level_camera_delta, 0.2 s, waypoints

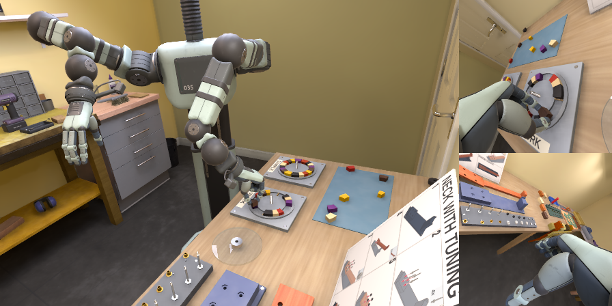R -357 254 602, 0 100 0, 1 0 -100, 81, tips 13 -10 103, 18 89 104, 3 90 105, -11 90 102. L 27 479 667, 0 100 -1, -91 -1 -40, 6, tips 13 -25 104, 13 -51 105, 6 -37 53, -9 -36 47. Base. Camera 526, -4 43 90, 100 9 0

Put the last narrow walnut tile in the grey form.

R500500500500500500500 L502501500500500500494t501485496i502514495m500500500r500500500 B500500500
